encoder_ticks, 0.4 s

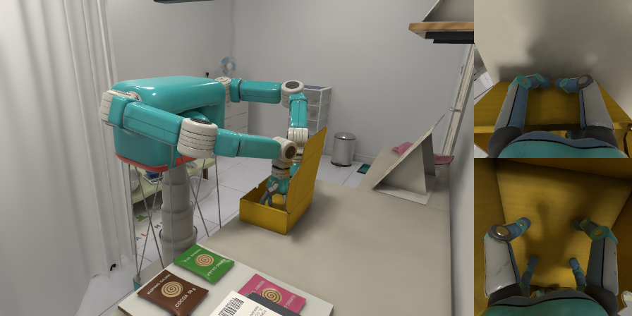R joints 85 20 -85 71 -91 76 104, 491 -26 817, 0 -1 -100, -81 59 0, 89, tips 0 -51 123, 48 0 124, 0 51 124, -48 0 124. L joints 89 36 -95 87 -87 66 114, 488 113 821, 2 -1 -100, 69 73 0, 12, tips 0 13 118, 14 0 119, 0 -12 118, -12 0 118. Torso joints 405. Base. Camera 857 -855 1327, -51 79 -34, 84 55 2
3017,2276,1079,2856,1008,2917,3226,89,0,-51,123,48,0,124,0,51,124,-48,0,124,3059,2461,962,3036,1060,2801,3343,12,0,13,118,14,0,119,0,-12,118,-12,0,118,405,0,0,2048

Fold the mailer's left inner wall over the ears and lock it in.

3086,2315,1121,2958,1054,2979,3379,88,0,-51,123,51,0,123,0,51,123,-50,0,123,3048,2474,967,3044,1056,2779,3339,0,0,-4,107,-14,0,98,0,12,100,14,0,98,405,0,0,2048
